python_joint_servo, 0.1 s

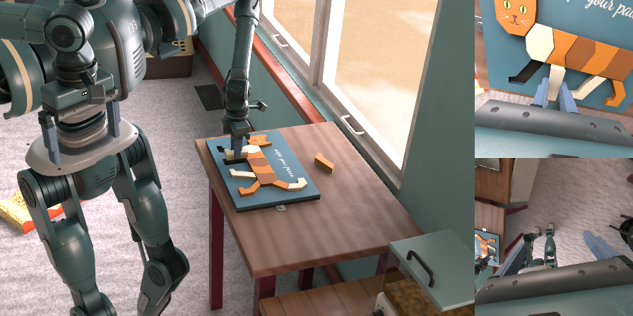R joints -20 137 39 106 -45 86 -141, 386 -250 494, 0 0 -100, 0 -100 0, 110. L joints 48 99 -114 130 -142 40 117, 138 396 56, 0 0 -100, 88 -48 0, 21. Torso joints 455. Base. Camera 1172 -713 1070, -56 61 -56, 72 69 3
right.servo_j([-0.346, 2.398, 0.680, 1.856, -0.790, 1.507, -2.453])
right.gripper.move(0.110)
left.servo_j([0.830, 1.722, -1.993, 2.270, -2.479, 0.705, 2.037])
left.gripper.move(0.021)
torso.move(0.455)
base.move(0.000, 0.000, 0.000)

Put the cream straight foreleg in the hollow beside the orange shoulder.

left.servo_j([0.828, 1.716, -2.000, 2.274, -2.497, 0.708, 2.056])
left.gripper.move(0.016)
